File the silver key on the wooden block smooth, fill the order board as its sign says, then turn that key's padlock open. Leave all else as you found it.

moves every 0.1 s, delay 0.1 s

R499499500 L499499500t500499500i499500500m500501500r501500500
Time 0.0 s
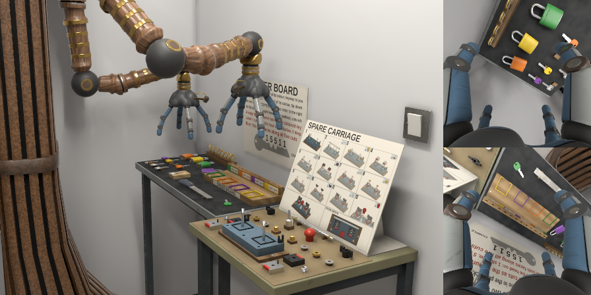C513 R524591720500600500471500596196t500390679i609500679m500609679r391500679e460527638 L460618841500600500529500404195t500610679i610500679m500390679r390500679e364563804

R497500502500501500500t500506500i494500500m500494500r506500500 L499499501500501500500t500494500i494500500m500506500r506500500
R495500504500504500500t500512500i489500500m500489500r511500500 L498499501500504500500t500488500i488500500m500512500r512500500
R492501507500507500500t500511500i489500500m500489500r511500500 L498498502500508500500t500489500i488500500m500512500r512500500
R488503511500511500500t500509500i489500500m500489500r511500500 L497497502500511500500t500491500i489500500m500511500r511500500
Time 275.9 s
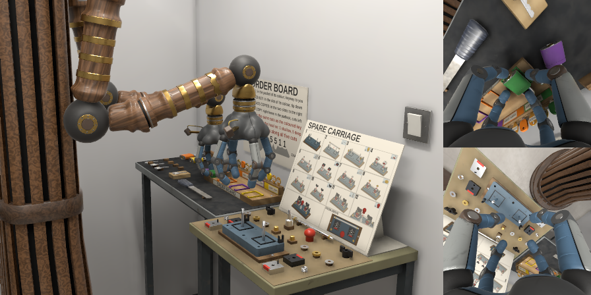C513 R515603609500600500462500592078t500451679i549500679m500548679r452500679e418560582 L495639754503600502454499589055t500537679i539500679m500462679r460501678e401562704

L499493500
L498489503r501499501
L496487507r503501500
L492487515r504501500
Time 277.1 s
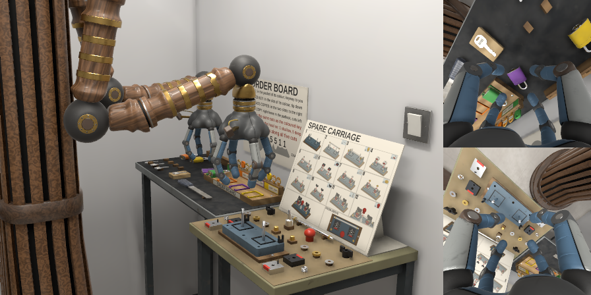C513 R515603609500600500462500592078t500451679i549500679m500548679r452500679e417560582 L484629780500600500458501591080t500550679i550500679m500450679r450500679e405560712

L498499501
hold
hold
hold
L500505499
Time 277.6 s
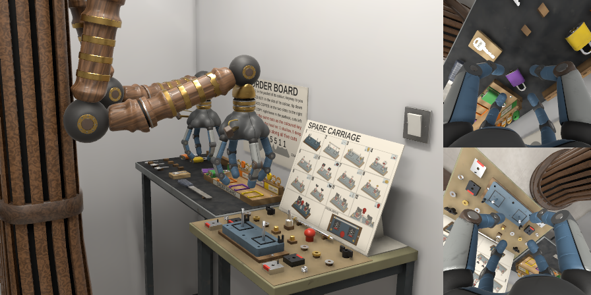C513 R515603609500600500462500592078t500451679i549500679m500548679r452500679e417560582 L483629780500600500458500591080t500550679i551500679m500450679r450500679e405560712

L500512499
L499520499
L499525499
L499524499
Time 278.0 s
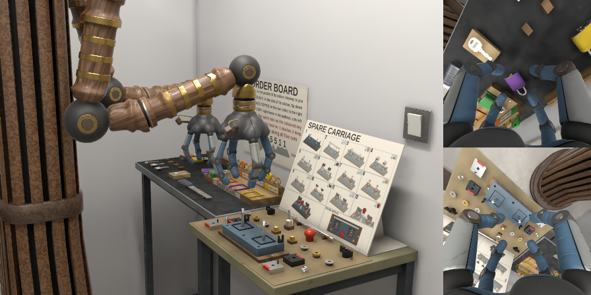C513 R515603609500600500462500592078t500451679i549500679m500548679r452500679e417560582 L483636780500600500458500591080t500550679i551500679m500450679r450500679e405560712

L500520499
L500513499
L499507499
hold
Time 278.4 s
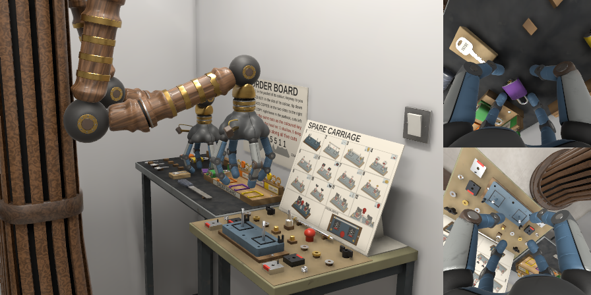C513 R515603609500600500462500592078t500451679i549500679m500548679r452500679e417560582 L484644780500600500458500591078t500550679i551500679m500452678r450500679e405560712

L499502499m500497501
hold
Lt500495500i496500500m500503501r505500500
hold
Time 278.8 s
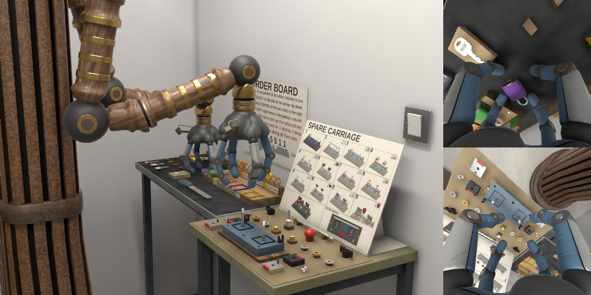C513 R514603609500600500462500592078t500451679i549500679m500548679r452500679e418560582 L484644780501600499458501591076t500549679i550500679m500453678r451500679e405560713

Lt500495500i496500500m500504501r505500500
Lt500495500i496500500m500499500r505500500
Lt500495500i496500500r505500500
Lt500495500i496500500r500501500
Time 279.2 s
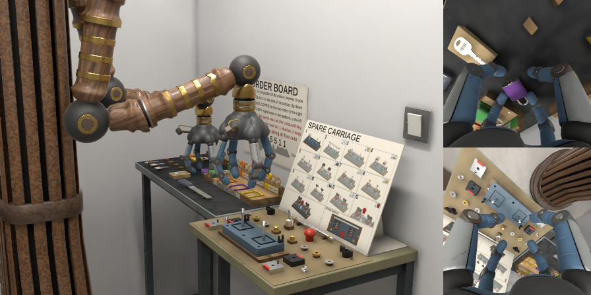C513 R515603609500600500462500592078t500451679i549500679m500548679r452500679e418560582 L484644780501600499458501591067t500542679i545500679m500455679r455500679e405560712

Lt500495500i496500500r499500500
Lt500495500i496500500
Lt500495500i496500500
Lt500495500i496500500
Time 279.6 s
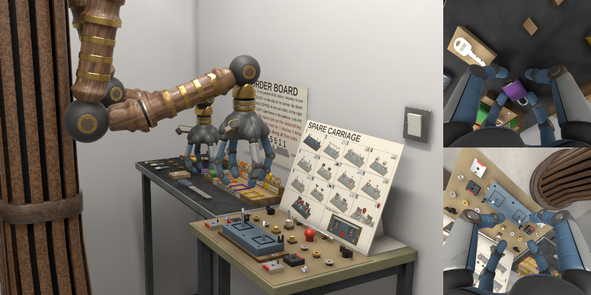C513 R515603609500600500462500592078t500451679i549500679m500548679r452500679e417560582 L484644780501600500458501591061t500536679i540500679m500455678r454500679e405560712

Lt500495500i496500500
Lt500495500i496500500
Lt500495500i496500500
Lt500495500i496500500
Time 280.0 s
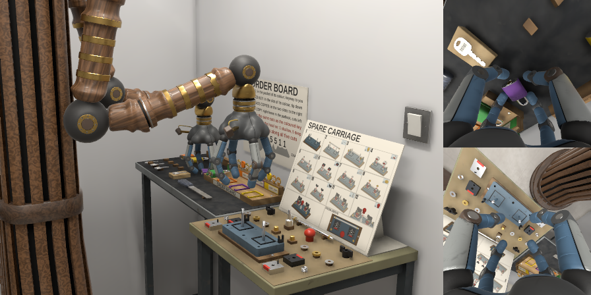C513 R515603609500600500462500592078t500451679i549500679m500548679r452500679e417560582 L484644780500600499458501591055t500530679i536500679m500455678r454500679e405560712

Lt500495500i496500500
Lt500495500i495500500
Lt500495500i495500500
Lt500495500i495500500
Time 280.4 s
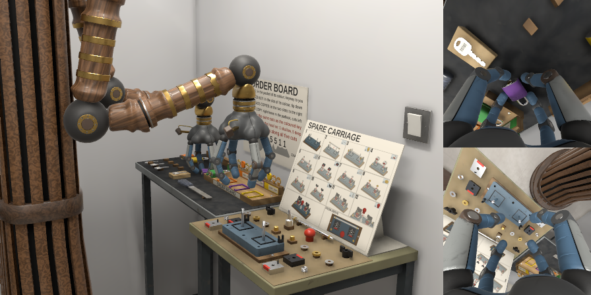C513 R515603609500600500462500592078t500451679i549500679m500548679r452500679e417560582 L484644780500600499458501591050t500524679i532500679m500455678r454500679e405560712

Lt500495500i495500500
Lt500495500i495500500
Lt500495500i495500500
Lt500495500i495500500
